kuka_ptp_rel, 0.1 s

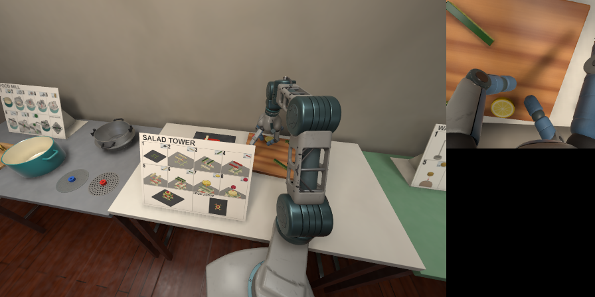R joints 31 -25 25 86 0 68 -38, 625 -127 93, 0 0 -100, 85 53 0, 23, tips 0 -22 156, 122 0 140, 0 21 156, -123 0 139. Torso joints 595. Base. Camera 21 154 669, 70 -8 -71, -12 -99 0

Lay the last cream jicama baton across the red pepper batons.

PTP_REL {A1 2.17, A2 0.30, A3 0.11, A4 -0.03, A5 -0.33, A6 -0.13, A7 -6.05}
GRIP(22.9)
SET_ring({ring_x 0.9, ring_y 0.0, ring_z 1.5})
